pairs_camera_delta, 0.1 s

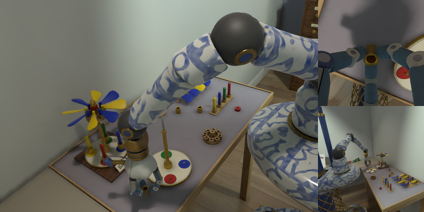R -40 247 875, 10 80 59, 58 -53 62, 14, tips 0 -15 145, 14 8 145, -12 7 145. Base. Camera 761, -10 -80 -59

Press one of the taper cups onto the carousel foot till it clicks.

position x=+38 y=-30 z=+20 rotation rx=+0.2 ry=-10.9 rz=-8.6 grip=-14 thumb thumb_x=+0 thumb_y=+19 thumb_z=-11 index index_x=-24 index_y=-13 index_z=-16 middle middle_x=+23 middle_y=-14 middle_z=-17
